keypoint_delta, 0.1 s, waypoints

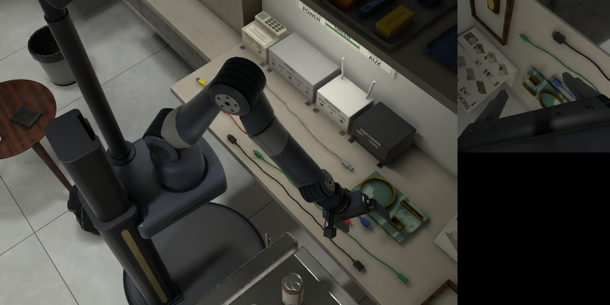R 250 1276 614, 61 79 -6, -79 61 3, 110. Camera 1418, -7 83 55, 100 9 0

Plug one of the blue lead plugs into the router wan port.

R525533555490519483477482404
